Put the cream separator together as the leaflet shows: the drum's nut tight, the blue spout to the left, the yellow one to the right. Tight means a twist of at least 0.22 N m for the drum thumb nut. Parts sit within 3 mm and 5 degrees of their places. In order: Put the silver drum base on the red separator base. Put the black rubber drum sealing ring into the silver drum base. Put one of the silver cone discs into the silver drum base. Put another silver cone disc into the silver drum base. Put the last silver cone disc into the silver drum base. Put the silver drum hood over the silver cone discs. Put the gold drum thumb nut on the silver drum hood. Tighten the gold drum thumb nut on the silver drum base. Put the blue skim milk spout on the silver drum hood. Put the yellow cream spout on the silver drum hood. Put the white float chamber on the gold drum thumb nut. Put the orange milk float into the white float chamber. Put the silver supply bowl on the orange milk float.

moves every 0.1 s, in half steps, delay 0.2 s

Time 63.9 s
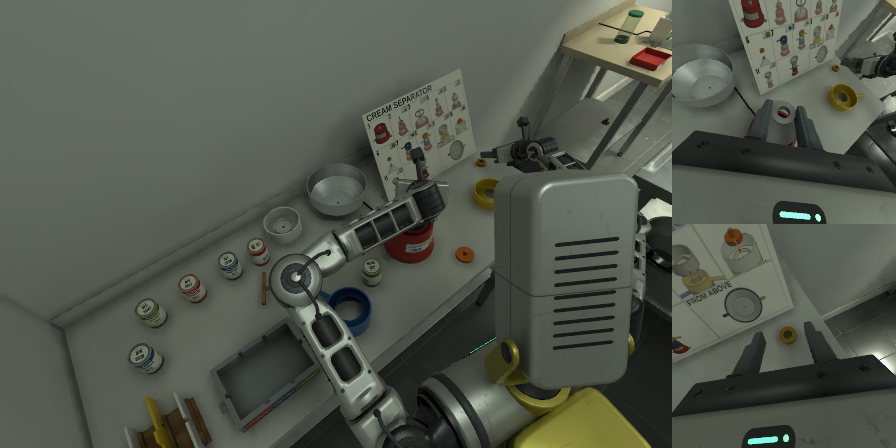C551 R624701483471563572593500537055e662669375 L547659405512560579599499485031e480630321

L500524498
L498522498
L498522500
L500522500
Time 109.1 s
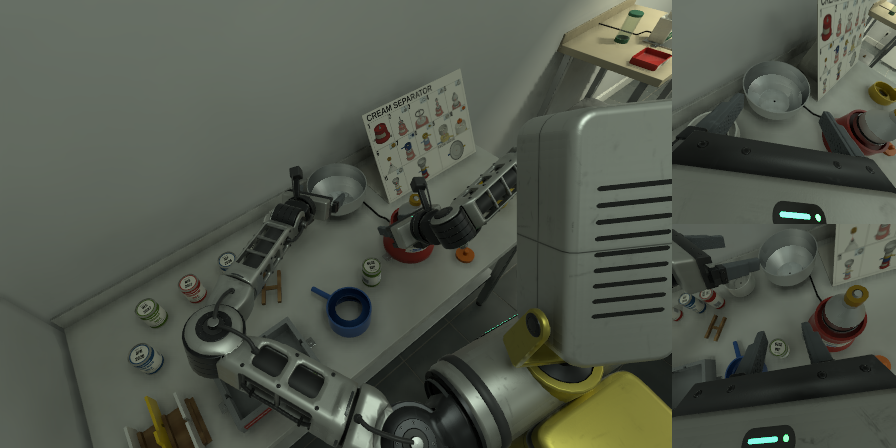C551 R526660374460568561583500555048e604614385 L484665407524551583596500472106e452623293

R491500487508496505500 L470486433492480501500
L480490452494484499500
L490494475
hold
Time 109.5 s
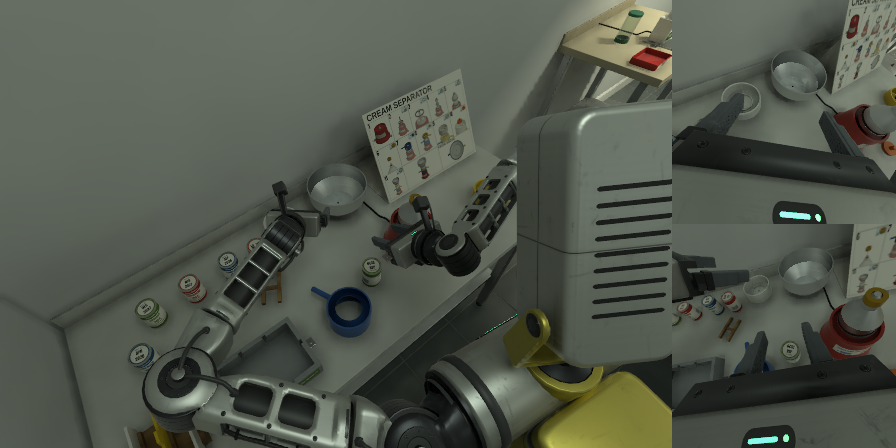C551 R523660369451557566580500560048e599615384 L475661389507556583600500492106e448619276

hold
hold
R500502500 L502502500
R500510500e500502498 L500510500e502502502
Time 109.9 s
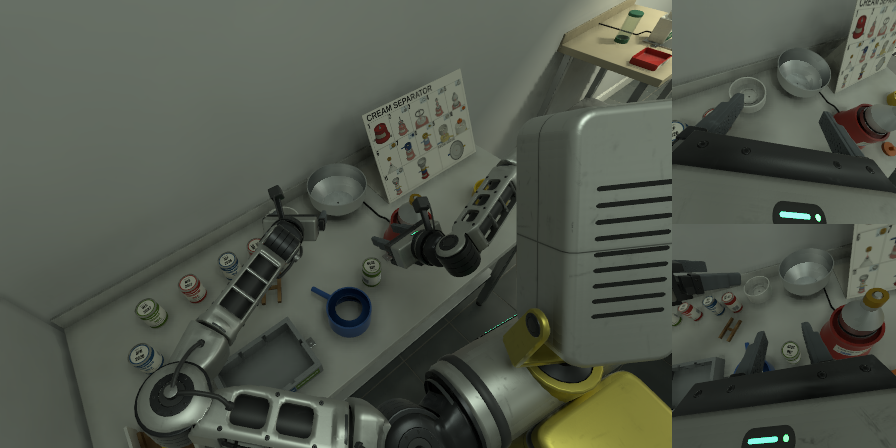C551 R523660369450557565580500560048e599615384 L473660386504557582600500495106e448619273

R500524500e500516498 L500524500e502516502
R500538500e500536500 L500538500e500536502
R500548500e500546502 L500550500e500546502
R500552500e500548502 L500552500e500548502
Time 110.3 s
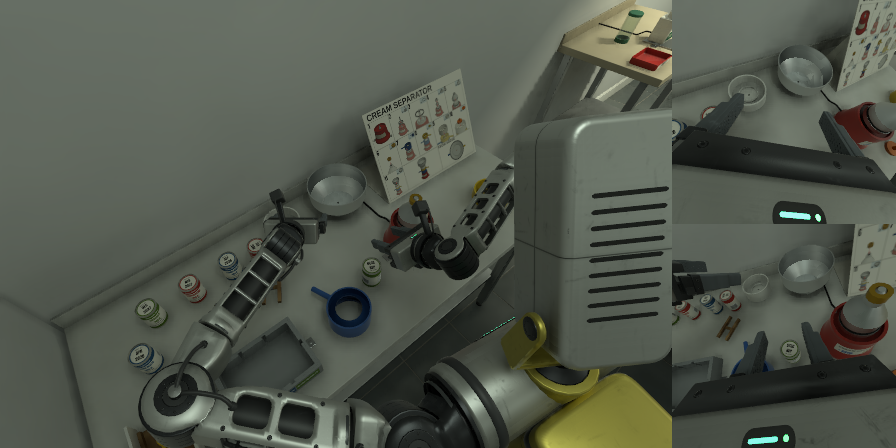C551 R523664369450557565580500560048e599616384 L473664386504557582600500495106e448621273

R500546500e500546500 L500546500e500546502
R500542500e502544500 L500542500e500544500
R500542500e502544500 L500542500e500544500
R500538500e502540500 L500538500e500542500
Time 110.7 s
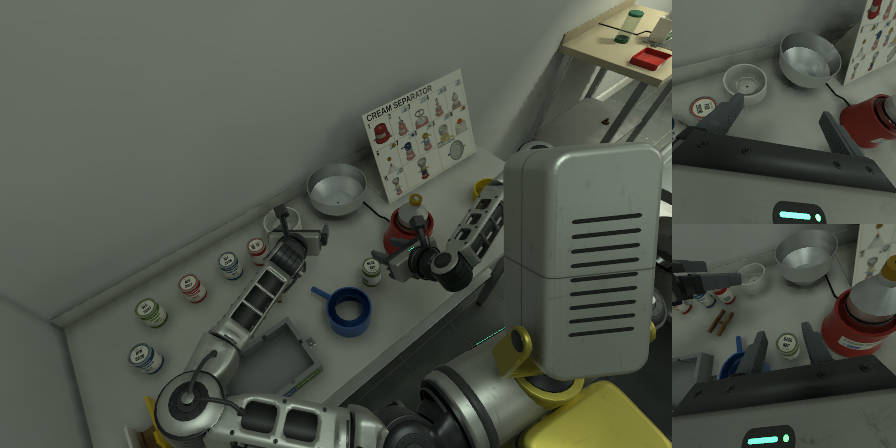C551 R523675369450557565580500561048e598627384 L473675386504557582600500495106e448631273

R500526500e504530498 L500526500e500532500
L500510500
hold
hold
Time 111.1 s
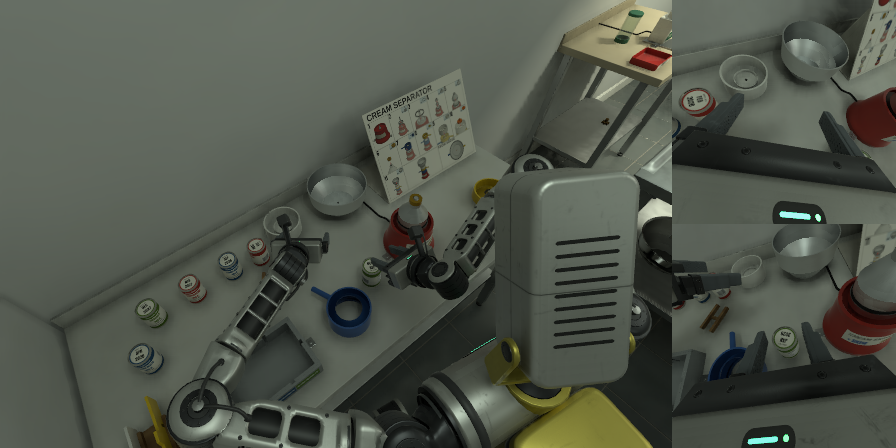C551 R523682369450557565580500561048e599635384 L473682386504557582600500495106e448640273

hold
hold
R488506477498500498465 L477496488500494502460
R474512453494500497500 L450488473500488502460
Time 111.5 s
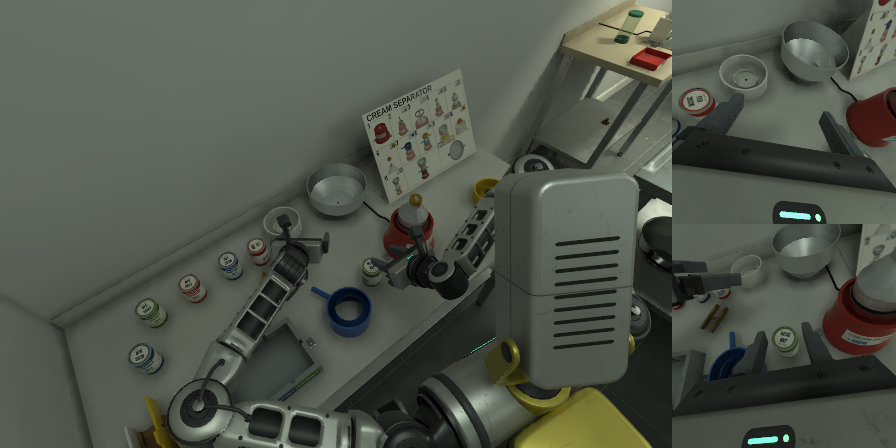C551 R523682369451557565580500560048e599635384 L473682386504557582600500495106e448640273

R462516436494500495500 L427482461500482500460
R460518430494502495500 L416480456500478500460
R467522443494502497500 L414480454500478500460e499508442
R477522464494500497500 L422482456500480500500e502506454
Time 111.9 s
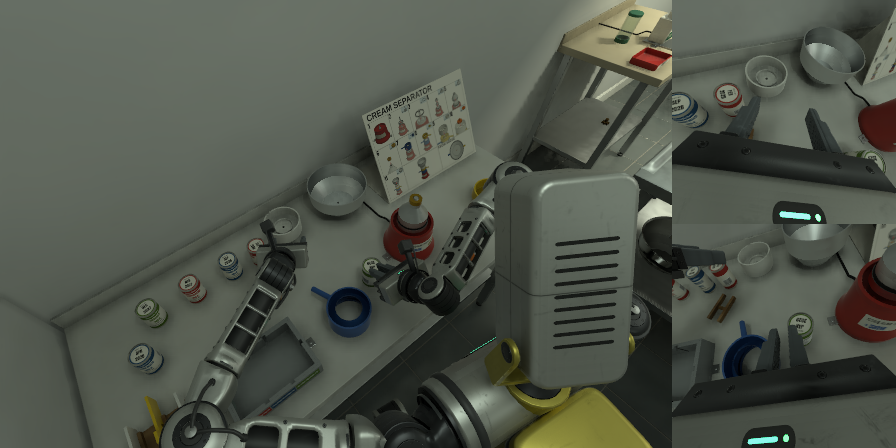C551 R516684358452561564580500560013e588637380 L461679379495557582600500506050e447641266

R490514483 L437486466500484500500
L454492476500488500500
L475494488
hold
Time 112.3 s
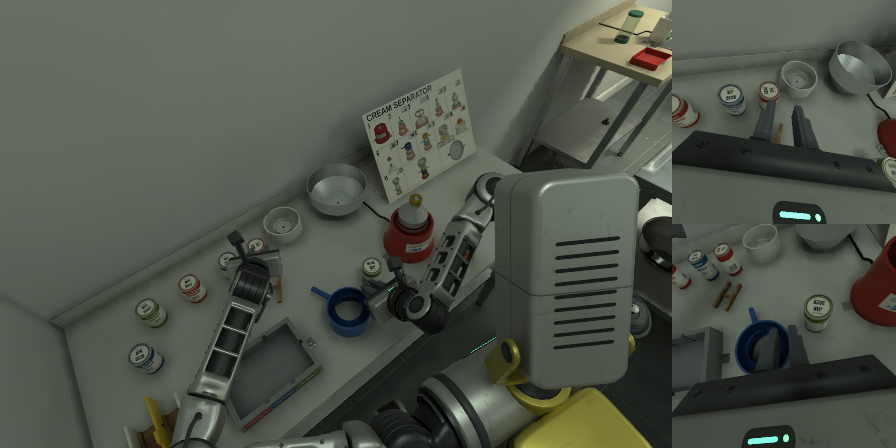C551 R512688351454563562580500560013e578639375 L445675371484557581598500519024e447644255

hold
hold
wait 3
R495520508
R491540515
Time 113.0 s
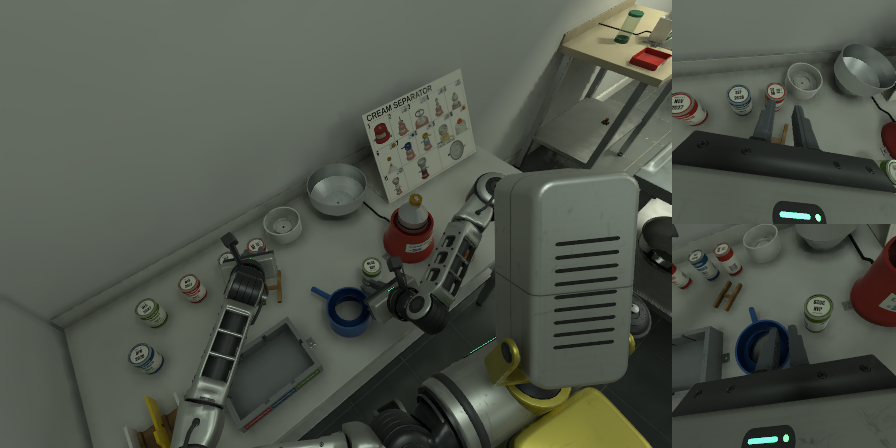C551 R512688351453563562580500560013e578639375 L444675370483557580598500521024e447644254

R490552517502502500500
R493554511
R496544504 L498500500500498500500
R498532500e494508497
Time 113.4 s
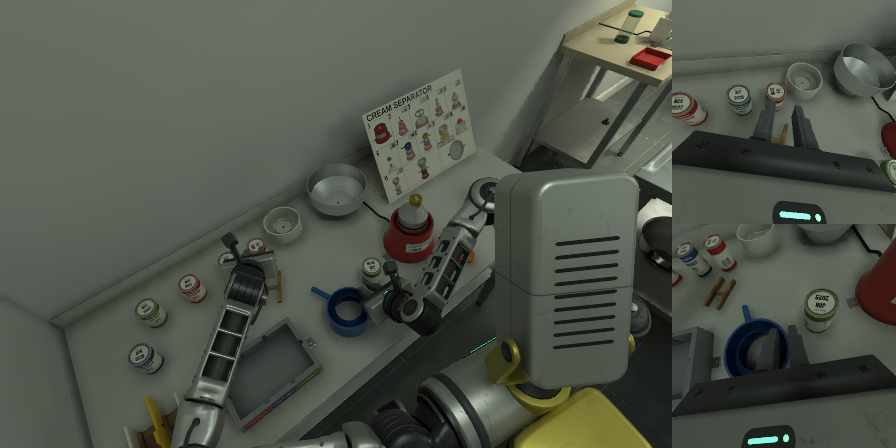C551 R511697354454563563581500559013e578643376 L444675370483557580598500521024e447644254

R500516500e496500498
hold
hold
R500502500
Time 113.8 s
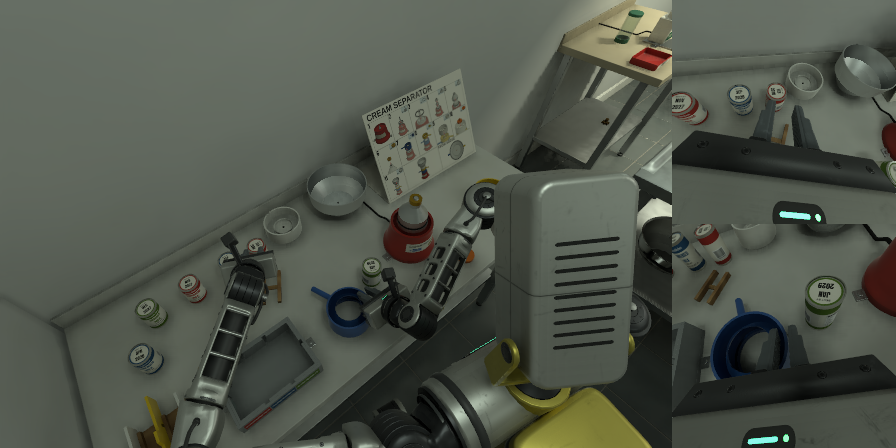C551 R510702354454563563581500559013e576646375 L443675370482557580598500522024e447644254

hold
hold
R500500500500500500487
hold
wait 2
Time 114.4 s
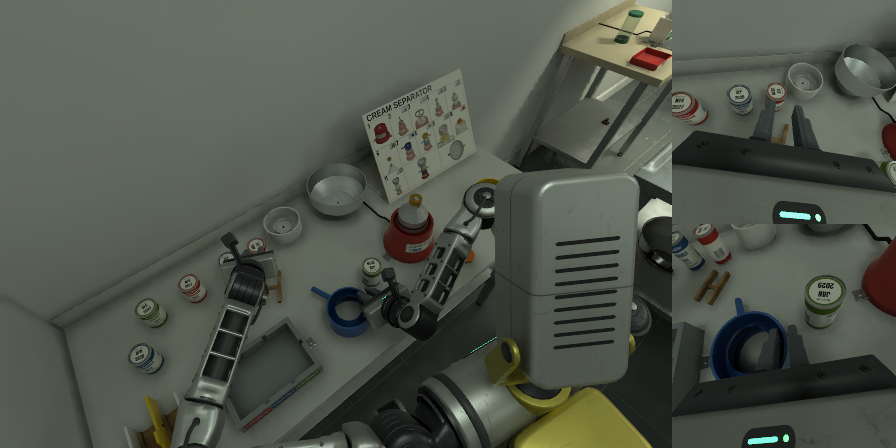C551 R510703354454563563581500559009e576646375 L443675370482557580598500522024e447644254

R502486502
R502462502498498500500
R503440506498490500500
R507428515500476500500
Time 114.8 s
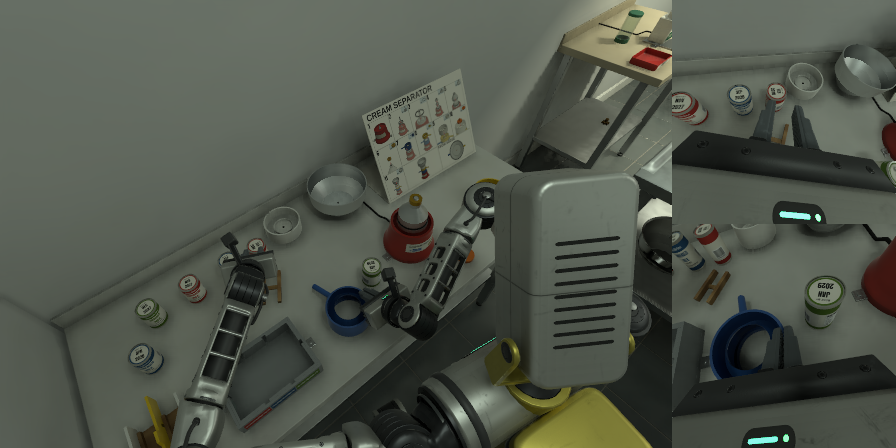C551 R510702354454563563581500559003e577646375 L443675370482557580598500522024e447644254

R512424525500466500500
R517428534500464502500 L502500500
R520434540500464502500
R524438544502466500500e618480523
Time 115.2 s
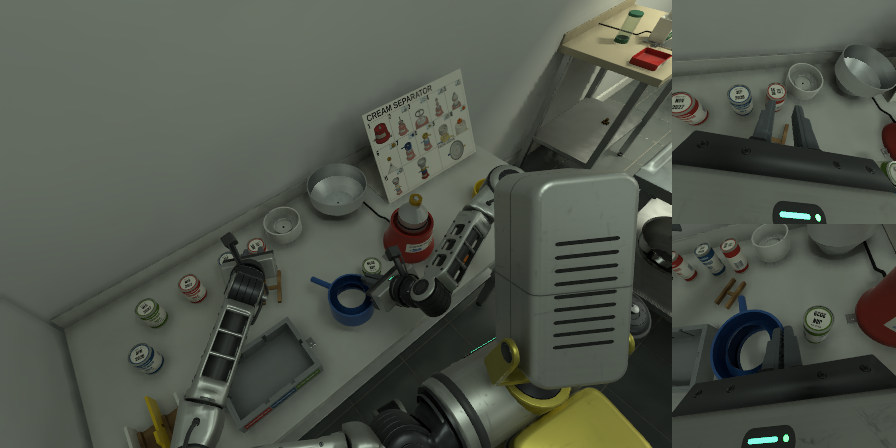C551 R512687358445564554570500572003e589638381 L443675370482557580598500522024e447644254

R526442549502466500500e617488513
R527444551500464502500e616500505
R529448553500464502500
R531448553500464500500
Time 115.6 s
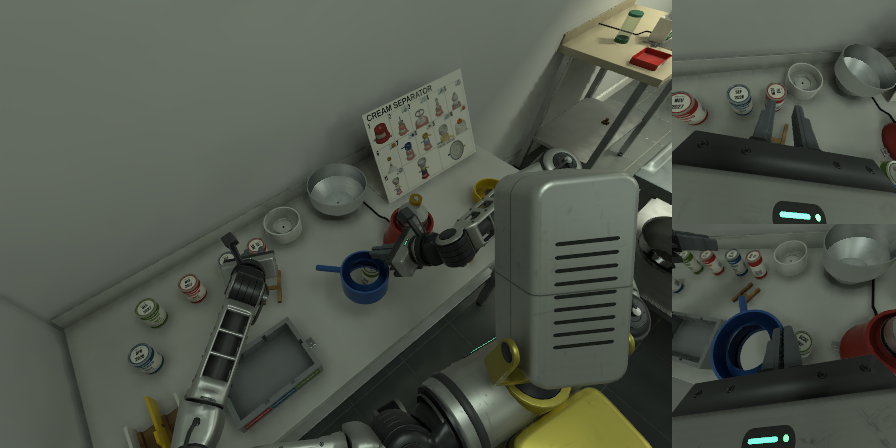C551 R517673367432563537548500588003e615634386 L444675370482557580598500522024e447644254

R531452553500464500500
R533452555502464502500
R535456556502464500500
R533456553500464500500
